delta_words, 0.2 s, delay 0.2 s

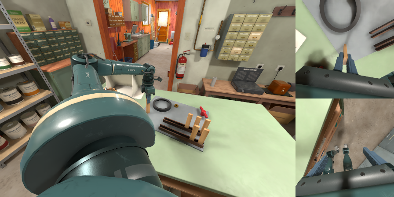R 390 310 -80, 0 100 0, 46 0 -89, 110. L 3 419 565, 0 100 0, 31 0 -95, 12. Base. Head 63 35. Camera 1388, 0 58 81, 100 0 0

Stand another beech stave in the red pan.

L up 3 close 11 B500500500
